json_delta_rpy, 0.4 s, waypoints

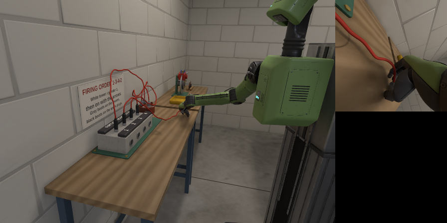R 375 -680 20, -28 -47 -83, 61 -76 22, 35, tips 15 22 124, 23 71 125, 6 72 125, -10 40 66. Base. Camera 436 761 516, 5 -95 -32, -100 -6 3

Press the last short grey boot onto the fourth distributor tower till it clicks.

{"arm": {"position": {"x": -3.9, "y": 1.8, "z": 19.7}, "rotation": {"roll": -2.5, "pitch": 1.2, "yaw": 0.4}, "thumb": {"thumb_x": 0.1, "thumb_y": 0.9, "thumb_z": 0.0}, "index": {"index_x": 0.4, "index_y": 0.6, "index_z": -0.1}, "middle": {"middle_x": -0.1, "middle_y": 0.0, "middle_z": 0.1}, "ring": {"ring_x": 0.0, "ring_y": -0.1, "ring_z": -0.5}}}
